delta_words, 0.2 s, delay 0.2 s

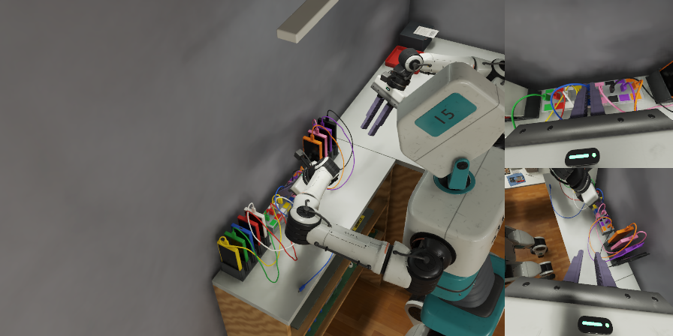R 245 1314 1383, -50 83 -26, -49 -2 87, 28. L -49 1473 1274, -54 76 36, 55 0 83, 7. Base. Camera 1544, -8 72 69, 99 11 0

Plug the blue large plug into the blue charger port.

R left 1 down 1 away 1 tipaway 0 L right 3 down 18 near 1 tipright 1 close 7 B500500500
